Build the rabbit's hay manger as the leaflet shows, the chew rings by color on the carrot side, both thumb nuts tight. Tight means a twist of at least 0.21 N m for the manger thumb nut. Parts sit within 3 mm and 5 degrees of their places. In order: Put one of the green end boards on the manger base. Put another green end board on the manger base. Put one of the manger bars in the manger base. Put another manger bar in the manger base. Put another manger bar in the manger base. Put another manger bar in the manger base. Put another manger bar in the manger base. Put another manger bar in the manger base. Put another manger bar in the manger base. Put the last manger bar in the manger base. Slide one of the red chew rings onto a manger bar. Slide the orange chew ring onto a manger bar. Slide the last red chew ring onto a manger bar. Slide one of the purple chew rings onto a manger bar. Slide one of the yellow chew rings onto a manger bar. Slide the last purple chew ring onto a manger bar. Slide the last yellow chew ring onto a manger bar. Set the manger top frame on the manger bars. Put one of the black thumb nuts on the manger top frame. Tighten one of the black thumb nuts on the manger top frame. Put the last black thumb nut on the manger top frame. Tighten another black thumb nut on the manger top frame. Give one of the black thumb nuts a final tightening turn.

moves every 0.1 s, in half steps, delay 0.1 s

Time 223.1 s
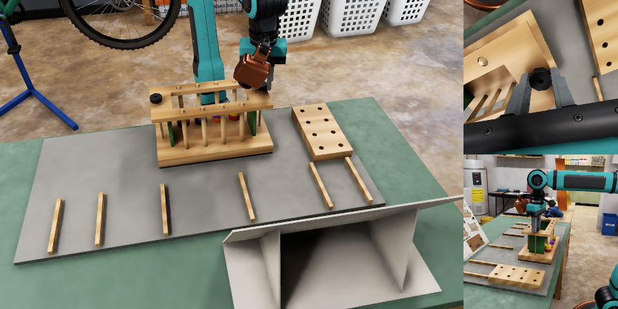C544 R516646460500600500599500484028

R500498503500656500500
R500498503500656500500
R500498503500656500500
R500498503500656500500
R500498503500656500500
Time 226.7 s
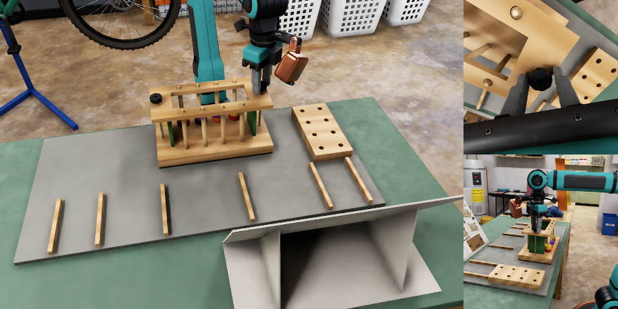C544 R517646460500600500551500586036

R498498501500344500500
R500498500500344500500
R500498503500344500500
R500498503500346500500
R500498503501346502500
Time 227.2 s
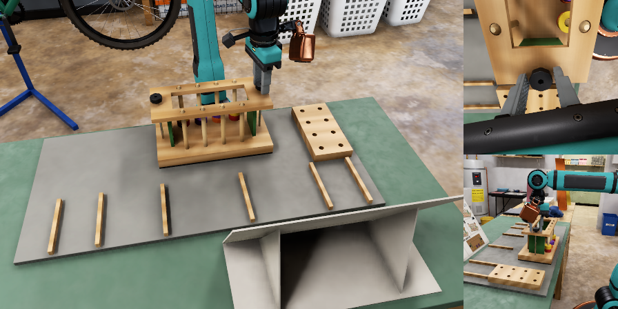C544 R516646460500600499454501589036

R500498503501402502500
R500498500501488502500
R500498500500572500464
R500498500500624500500
R500498503500646500500
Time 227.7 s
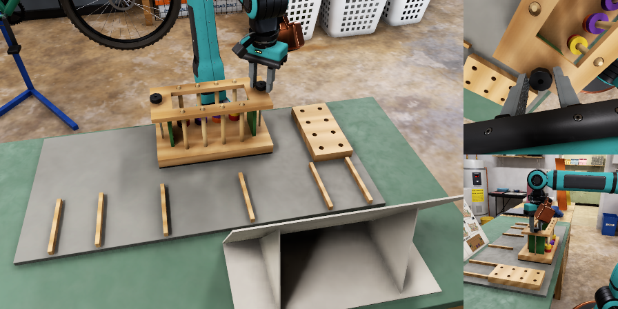C544 R516646461500600500414500551036

R500498503500652500500
R500498503499654498500
R500498503499656498500
R500498503499656498500
R500498503500656500500
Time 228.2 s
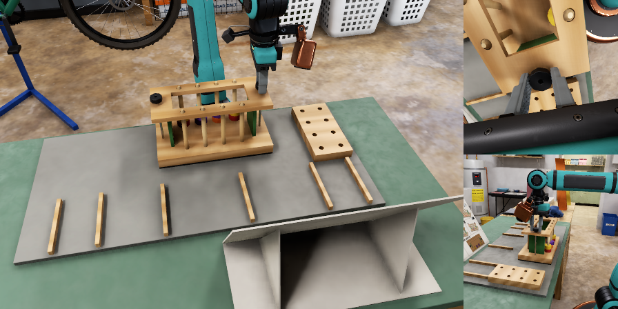C544 R516646460500600500500500600029

R500498503500656500500
R500498503500656500500
R500498503500656500500
R498498501500654500500
R498498501500654500500
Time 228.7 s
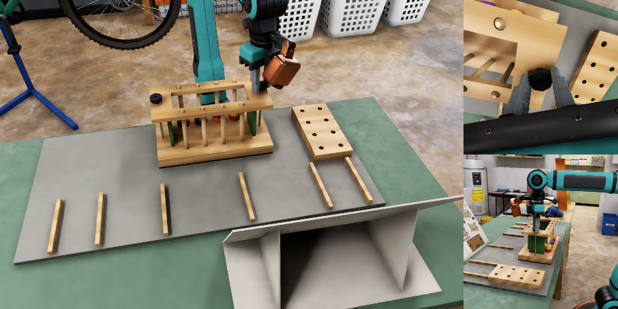C544 R516646461500600500585500552029

R498498501500654500500
R498498501500656500500
R498498501500656500500
R498498501500656500500
R498498501500656500500
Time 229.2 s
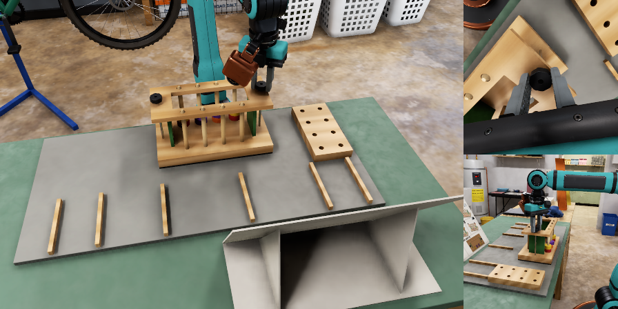C544 R517646461500600500594500465029

R498498501500656500500
R498498501500656500500
R500498503500656500500
R500498503500656500500
R500498503500654500500
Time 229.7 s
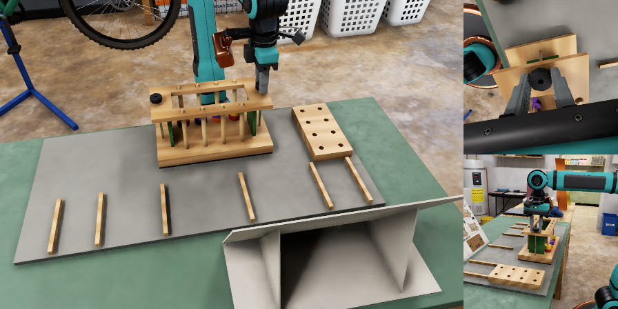C544 R517646460500600500509500400029

R500498503500654500500
R500498503500642500500
R500498503500602500500
hold
R500498503500524500500
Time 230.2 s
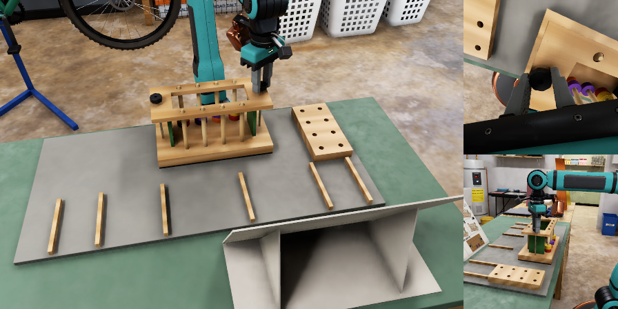C544 R517646460500600500424500435029

hold
hold
hold
hold
R500498503500456500510
R500498503500410500507
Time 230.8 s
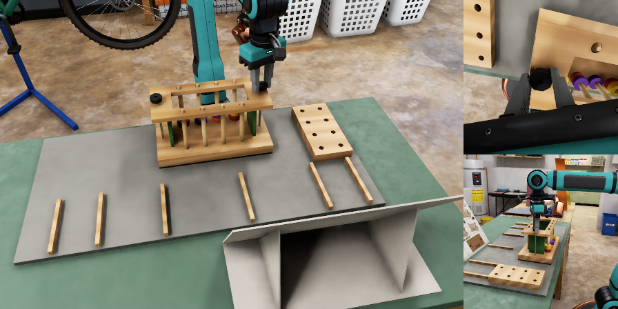C544 R517646460500600500418500443029

R498498501500370500500
R498498501500352500500
R498498501500348500500
R500498503500346500500
R500498503500346500500
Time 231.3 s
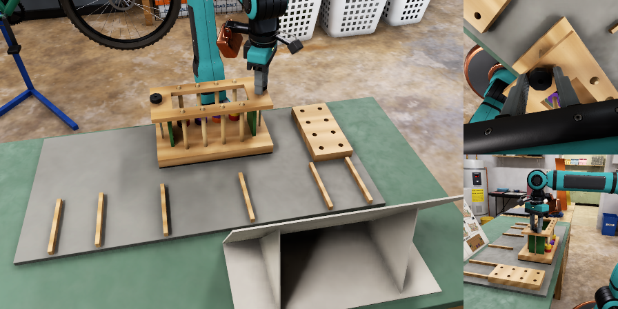C544 R516646460500600500477500403036

R501498502498344501500
R501498502498344501500
R501498502498344501500
R500498503500344500500
R498498501500344500500
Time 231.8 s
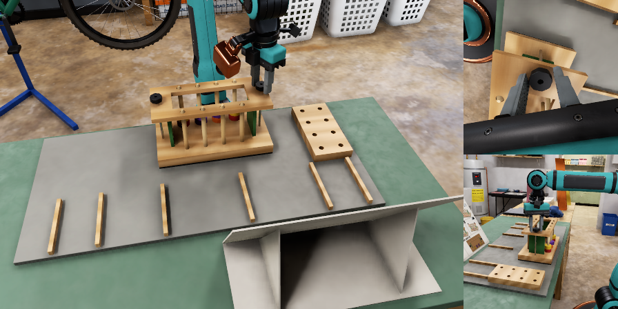C544 R517646460499600500570500429036

R498498501499346498500
R498498501499346498500
R500498503499346498500
R500498503500344500500
R500498503500344500500
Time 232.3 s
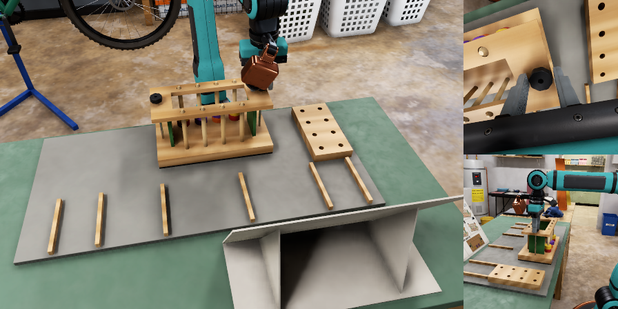C544 R516646460500600500598500522036

R500498503500344500500
R500498503500344500500
R500498503500344500500
R498498501500346500500
R498498501500346500500
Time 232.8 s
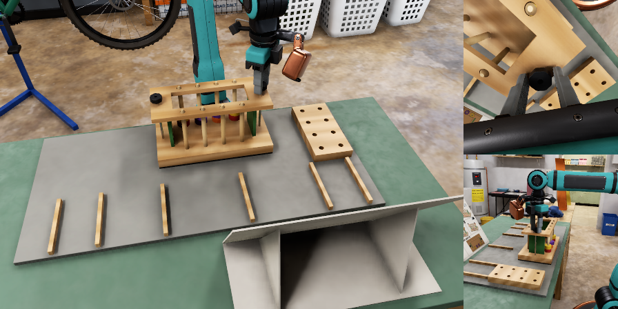C544 R517646461500600500532500595036

R498498501500346500500
R500498503500344500500
R500498503500344500500
R500498503500346500500
R501498502501402502500
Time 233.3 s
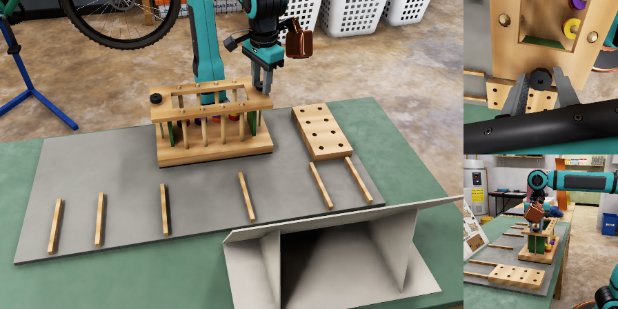C544 R516646461500600499437501578036

R500498500501488502500
R500498500501572502464
R498498501500624500500
R500498503500646500500
R500498503499652498500
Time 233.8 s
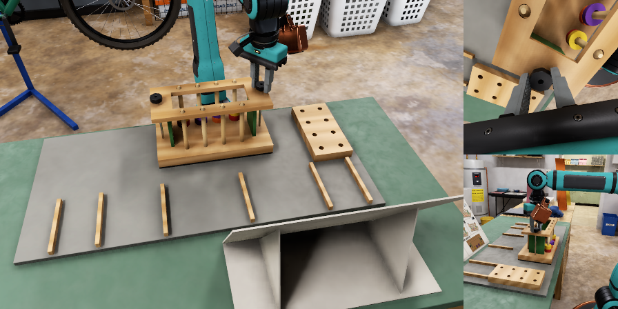C544 R516646460500600500429500570029

R500498503499654498500
R500498503499656498500
R500498503499656498500
R501498502500656500500
R501498502500656500500
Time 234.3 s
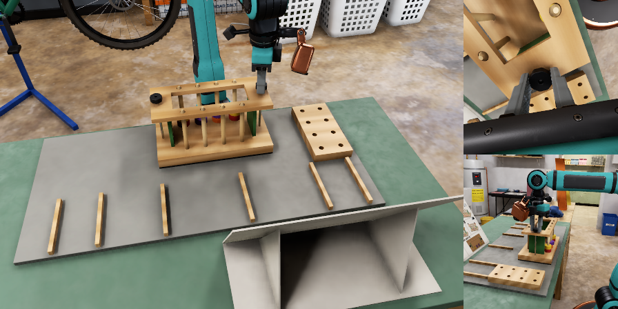C544 R516646461500600500521500598028

R501498502500656500500
R500498500500656500500
R498498501500654500500
R498498501500654500500
R498498501500654500500
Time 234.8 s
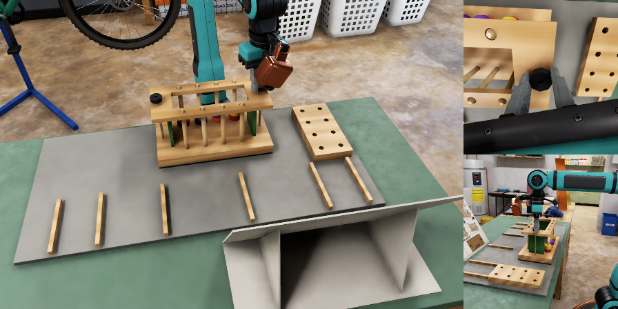C544 R516646461500600500594500534028

R498498501500656500500
R498498501500656500500
R498498501500656500500
R498498501500656500500
R498498501500656500500
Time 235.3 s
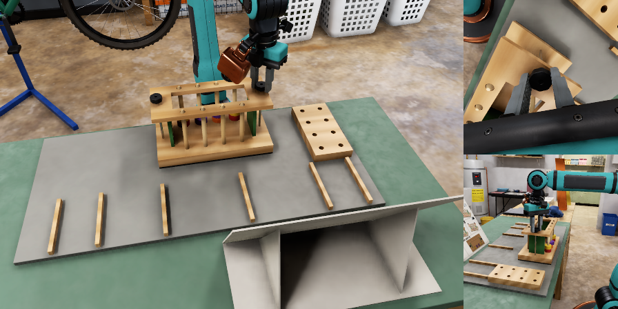C544 R517646461500600500579500438028

R498498501500656500500
R498498501500656500500
R498498501500656500500
R498498501500654500500
R498498501500654500500
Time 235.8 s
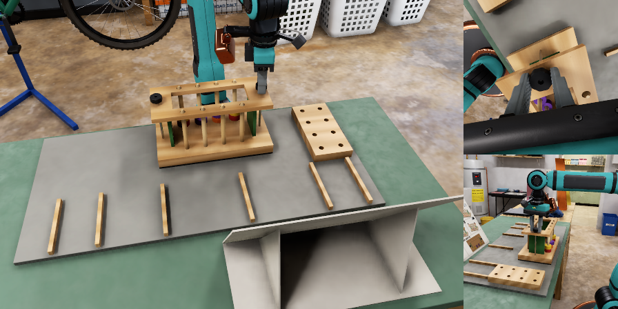C544 R517646460500600500489500401028

R498498501500642500500
R498498501500602500500
hold
R500498503500524500500
hold
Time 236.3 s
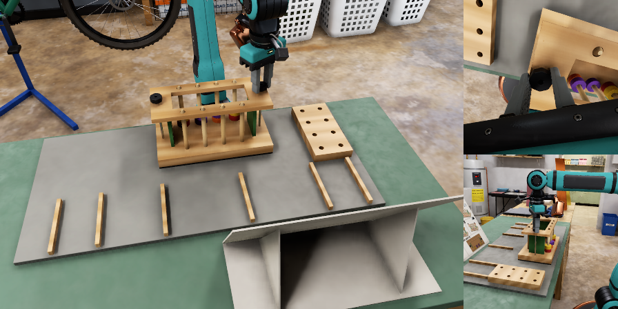C544 R517646460500600500420500440028

hold
hold
hold
R500498503500454500510
R500498503500408500508
R498498501500366500500
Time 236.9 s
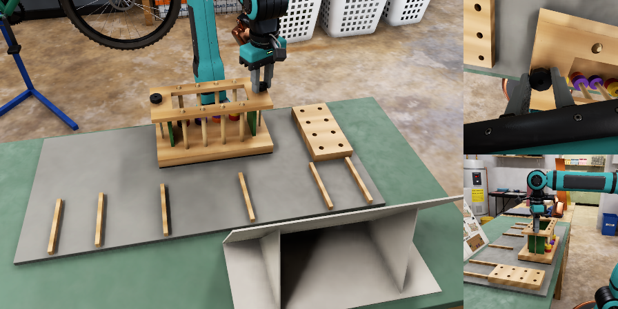C544 R517646460500600500420500441036

R498498501500348500500
R498498501500342500500
R500498503500342500500
R500498503498340501500
R500498503497340500500
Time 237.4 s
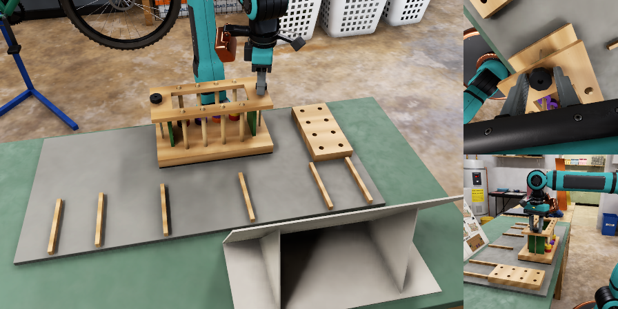C544 R516646460500600501500501400036

R500498503499340498500
R500498503500340500500
R500498503500340500500
R500498503500340500500
R498498501499340498500
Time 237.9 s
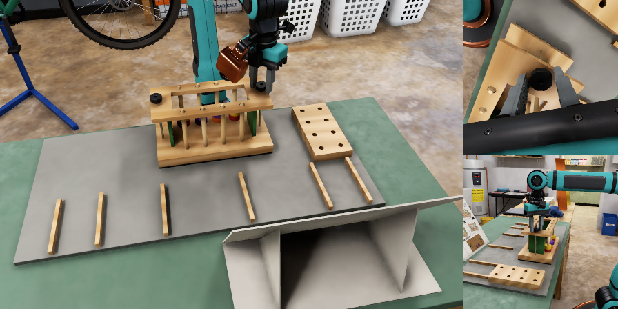C544 R516646461500600500581500441036

R498498501499340498500
R498498501499340498500
R500498503500340500500
R500498503500342500500
R501498502500342500500
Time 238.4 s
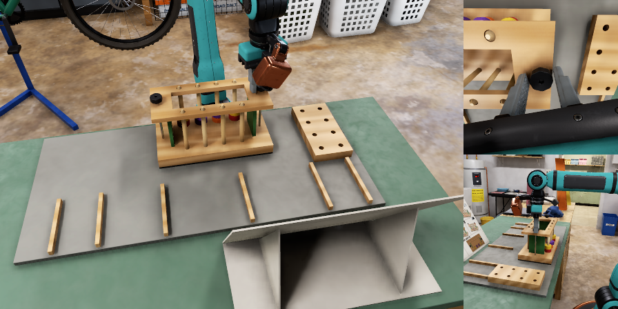C544 R516646460500600500587500549036

R501498502500340500500
R501498502500340500500
R500498503500340500500
R498498501500340500500
R498498501502340499500
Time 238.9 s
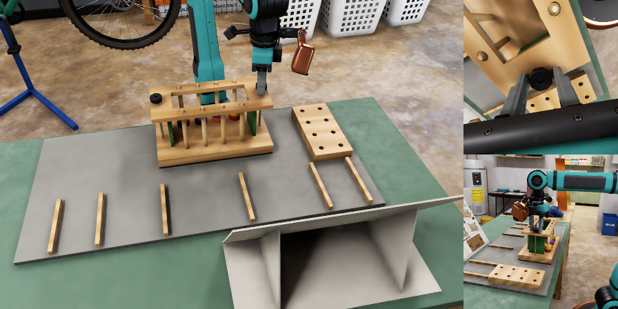C544 R517646460500600500501500600036

R498498501502340499500
R500498503502340499500
R500498503500340500500
R500498503500340500500
R500498503500356500500
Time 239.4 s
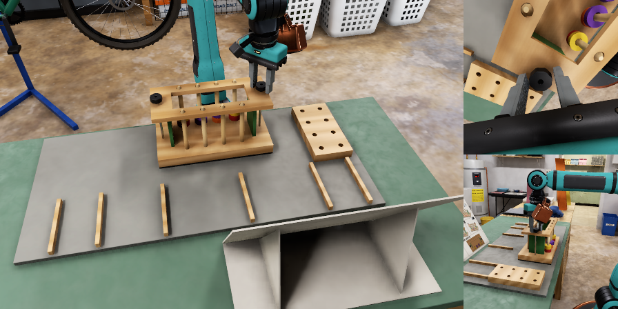C544 R516646460500600500420500560036

R498498501500434500500
R498498501500524500464
R500498500500600500500
R501498502500638500500
R500498503500654500500
